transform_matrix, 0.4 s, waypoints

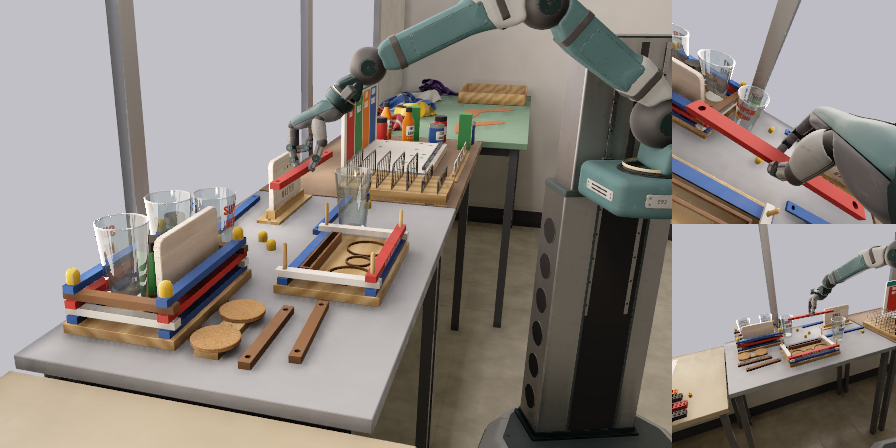R -7 -720 992, 21 -10 -97, -42 -91 0, 7, tips 16 30 124, 16 61 125, 7 44 67. Base. Camera 1324 -785 1312, -94 9 -32, 10 100 1
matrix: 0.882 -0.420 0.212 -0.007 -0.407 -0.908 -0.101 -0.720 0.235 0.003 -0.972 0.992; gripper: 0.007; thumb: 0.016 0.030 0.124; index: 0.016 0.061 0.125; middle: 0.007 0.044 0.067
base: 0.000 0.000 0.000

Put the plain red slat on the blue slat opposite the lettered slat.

matrix: 0.879 -0.426 0.216 -0.008 -0.413 -0.905 -0.104 -0.720 0.240 0.002 -0.971 0.992; gripper: 0.000; thumb: 0.017 0.037 0.123; index: 0.016 0.056 0.124; middle: 0.007 0.044 0.065
base: 0.050 0.001 0.038
